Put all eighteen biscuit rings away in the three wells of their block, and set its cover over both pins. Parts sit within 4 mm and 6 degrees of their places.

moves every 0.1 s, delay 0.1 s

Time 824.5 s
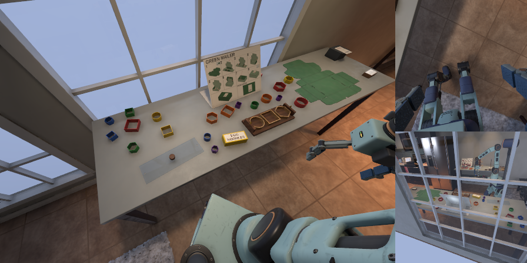C555 R608610293501600500591499459138e546499245

hold
B501499503
B504496510
B509492521
B513489532
B517485542
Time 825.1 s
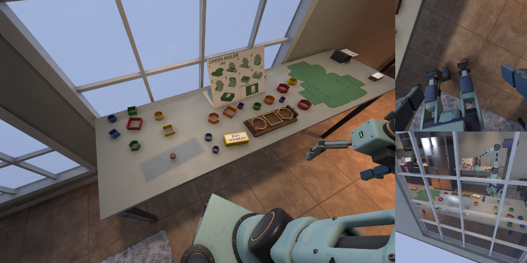C555 R608610293501600500591499459138e546499245

B521482551
B525479559
B528477566
B530476570
B532475574
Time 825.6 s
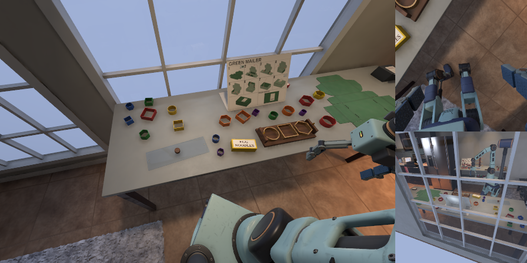C555 R608610293501600500591499459138e546499245

B533473578
B534473581
B533473579
B534474578
B532475574
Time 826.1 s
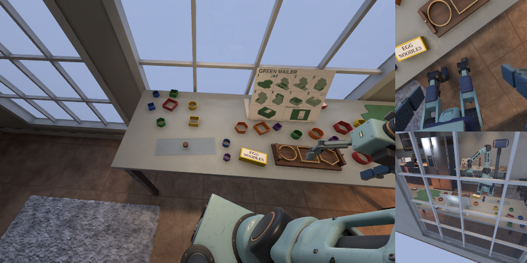C555 R607610293501600500591499459138e545499245

B530476571
B527477565
B523480556
B521483550
B517486540
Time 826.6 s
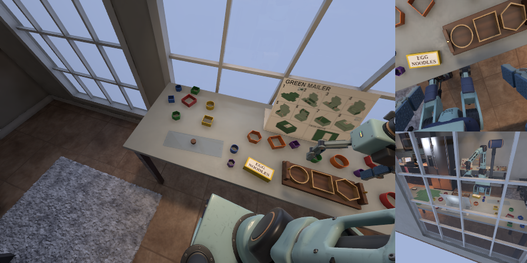C555 R607610293501600500591499459138e545499245

B513489531
B508493521
B503497510
hold
hold
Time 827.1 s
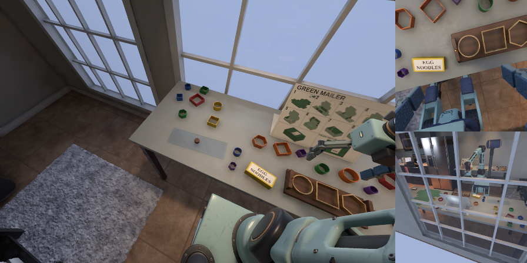C555 R608610293501600500591499459138e546499245

hold
hold
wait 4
R491500505500501500460
R480500510500501500460
R468500515500502500460e493500489
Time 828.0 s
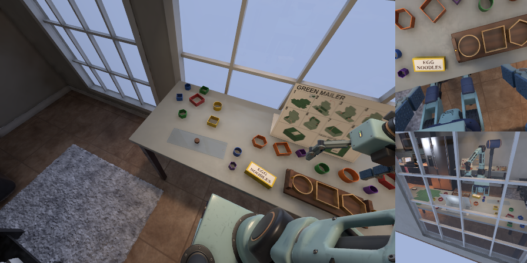C555 R605610295501600500591499458135e544499244

R460500519500502500460
R455500522500502500460
R453500522500503501460
R451501522500502501460
R451504521500502501473
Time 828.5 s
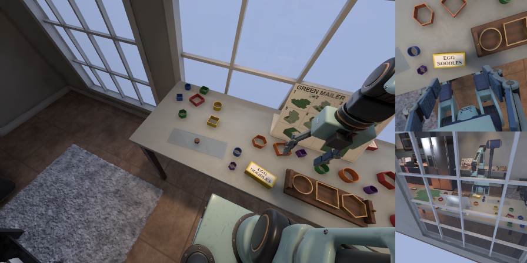C555 R582610306501600500589499454069e540499239

R452510520500502501500
R455519518500503501500
R460530516
R465538514501502501500
R472544511501503501500
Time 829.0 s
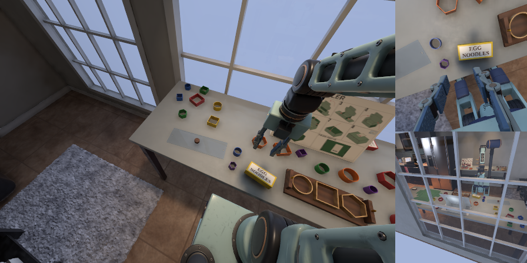C555 R558620316501600499587498451049e542499248

R477548508
R483551506500502501500
R487551504501503501500
R491548502501503501500
R494543502501502501500
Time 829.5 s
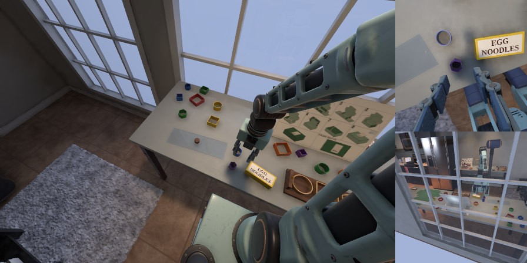C555 R547646319501600499584499446049e549504273

R496533502501502501500
R498522501
R499511499500501500500
hold
hold
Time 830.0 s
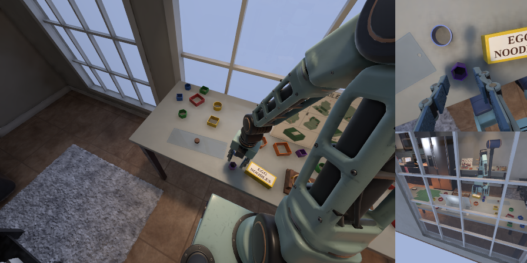C555 R545659320500600500583500444049e549509284

R499506501501499500500
R497513502
R497517501500499500500
R499516501
R500513500
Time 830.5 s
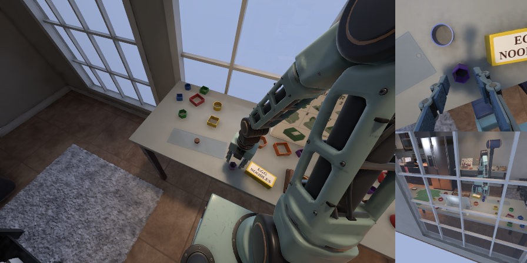C555 R545665320500600500584500445049e549513291

R500509500
R500504500
hold
hold
hold
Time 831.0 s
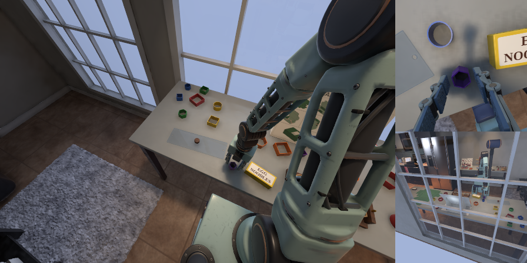C555 R545668320500600500584500445049e548514294

R500500500500500500473
hold
hold
hold
hold
hold
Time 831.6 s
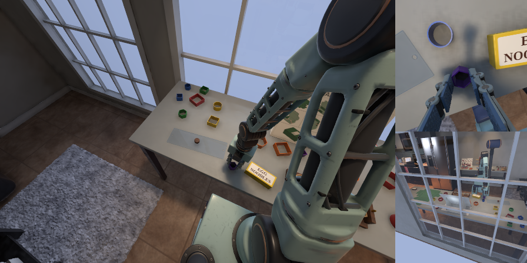C555 R545668320500600500584500445032e548514294

R500494500500501500500
R500484500500504500500
R507474497500507500500
R518466494500509500500
R530467490500510500500
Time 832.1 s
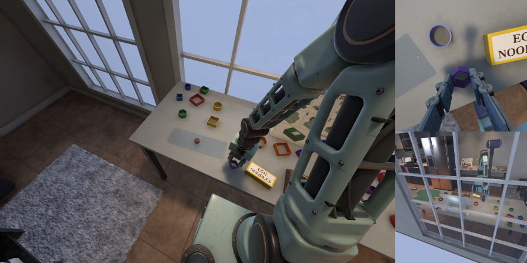C555 R547660319500600501579501439032e550508282

R541474486499510500500
R549484483499510500500
R552490482499510500500
R553494481500510499500
R554497481500510499500
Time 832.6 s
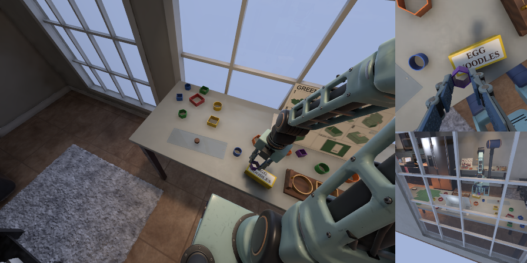C555 R571649311499600501566501425032e557503268

R553499481500510499500
R553500481499509499500
R552501481499509499500
R553501481500510499500
R552500481500510499500
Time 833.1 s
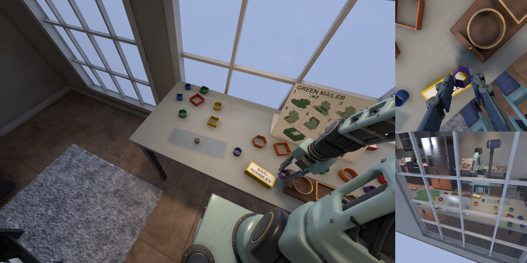C555 R600649301499600501552501414032e567505266

R551500481499510499500
R552500480499510499500
R553500480500510499500
R553500479500510499500
R552501479500510499500e528512494
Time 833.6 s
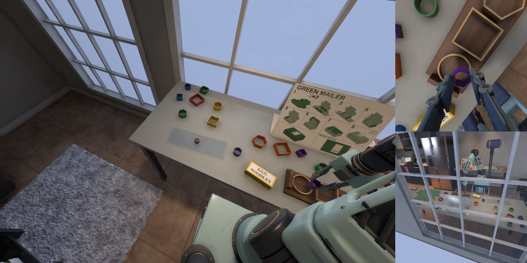C555 R628648290499600500535500406032e581510266

R552501480500509499500
R553502479500510499500
R549505480500510499500
R543508482500510499500
R534511486500509499500
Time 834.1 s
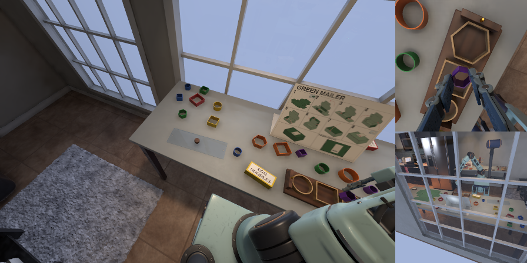C555 R656650279500600500517500401032e596520263

R524513490500507499500
R512510495500504499500
R504504499500502500500
R500500500500501500500
hold
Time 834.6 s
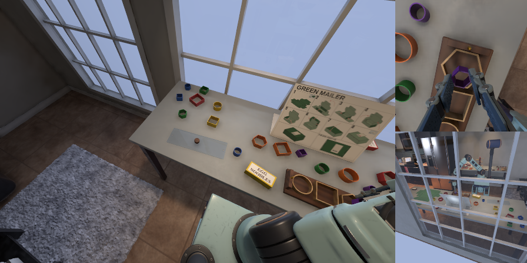C555 R665655275500600500507500400032e602524263

hold
hold
R502502499
R503503498500499500500
R502504499
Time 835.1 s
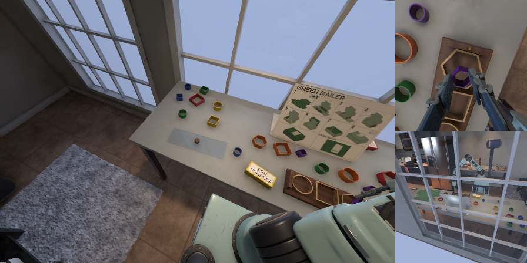C555 R665655274500600500508500400032e603525263

R501506500
R500510500
R500513500
R500514500
R500513500
